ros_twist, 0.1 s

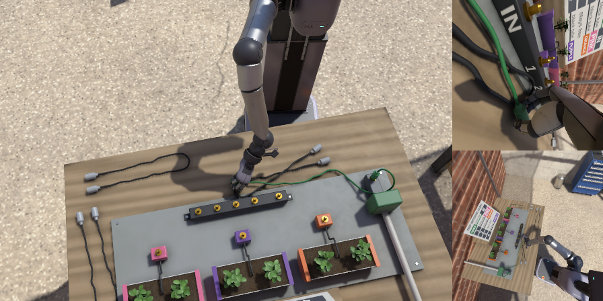R 586 -282 839, -8 -47 -88, 98 -19 1, 21, tips 13 23 104, 19 58 105, 5 55 105, -8 34 56. Base. Camera 1167 -324 2263, -44 1 -90, 2 100 0

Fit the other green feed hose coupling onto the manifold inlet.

twist: {linear: {x: 0.000, y: 0.000, z: 0.000}, angular: {x: 0.00, y: 0.00, z: 0.00}}
gripper: {position: 0.015}
thumb: {thumb_x: 0.000, thumb_y: 0.073, thumb_z: -0.008}
index: {index_x: 0.000, index_y: -0.041, index_z: 0.001}
middle: {middle_x: 0.000, middle_y: -0.017, middle_z: -0.007}
ring: {ring_x: 0.002, ring_y: 0.000, ring_z: -0.014}
cmd_vel: {linear: {x: 0.000, y: 0.000}, angular: {z: 0.00}}
